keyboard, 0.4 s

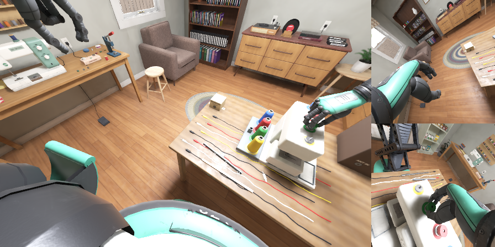R 497 381 304, 0 100 0, -100 0 1, 21, tips 16 27 124, 24 63 126, 6 64 125, -10 40 61, -21 40 55. L -272 97 338, 5 99 13, -34 13 -93, 40, tips 15 -19 125, 24 -74 126, 6 -74 125, -10 -40 66, -21 -40 59. Base. Head 20 48. Camera 645, -1 77 64, 100 2 0

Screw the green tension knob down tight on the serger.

R> w1 e27 x15 thumb 1 1 0 middle 0 -1 -1 ring 0 0 -2 little -1 1 -3
